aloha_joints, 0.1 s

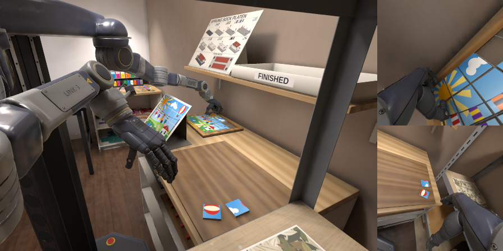R joints 32 77 -96 136 40 -103 98, 344 -79 174, 0 0 -100, 100 0 0, 96, tips 15 -12 123, 21 106 124, 4 106 125, -13 107 122, -28 104 102. L joints 76 69 -80 19 80 -36 -26, 379 806 15, -11 13 -98, -79 -62 1, 30, tips 16 -16 107, 16 -78 108, 6 -45 65, -10 -41 58, -22 -41 53. Torso joints 624. Base. Camera 535 -444 458, -23 89 -39, 97 26 1
[1.329, 1.207, -1.397, 0.323, 1.397, -0.623, -0.458, 0.31, 0.016, -0.016, 0.107, 0.016, -0.078, 0.108, 0.006, -0.045, 0.065, -0.010, -0.041, 0.058, -0.022, -0.041, 0.053, 0.555, 1.345, -1.668, 2.367, 0.702, -1.790, 1.709, 1.00, 0.015, -0.012, 0.123, 0.021, 0.106, 0.124, 0.004, 0.106, 0.125, -0.013, 0.107, 0.122, -0.028, 0.104, 0.102, 0.624, 0.000, 0.000, 0.000]

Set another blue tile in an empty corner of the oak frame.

[1.351, 1.216, -1.412, 0.371, 1.373, -0.636, -0.414, 0.38, 0.015, -0.011, 0.112, 0.015, -0.082, 0.113, 0.006, -0.044, 0.069, -0.010, -0.041, 0.061, -0.022, -0.040, 0.055, 0.557, 1.345, -1.669, 2.369, 0.702, -1.789, 1.709, 1.00, 0.015, -0.012, 0.123, 0.021, 0.106, 0.124, 0.004, 0.106, 0.125, -0.013, 0.107, 0.122, -0.028, 0.104, 0.102, 0.624, 0.000, 0.000, 0.000]
